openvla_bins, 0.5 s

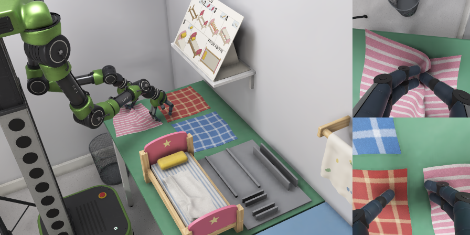R -67 -8 2118, 19 74 64, -89 41 -20, 53, tips 0 -37 146, 12 30 146, -12 37 146. L -261 -57 2195, 5 80 60, 91 -28 31, 0, tips 0 22 143, 12 6 144, -12 7 143. Base. Camera 1292, -8 -79 -61

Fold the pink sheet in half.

114 125 118 126 127 130 107 128 129 128 128 128 128 128 126 129 128 128 128 128 128 128 0 128 128 128 128 128 128 128 128 128 128 128 128
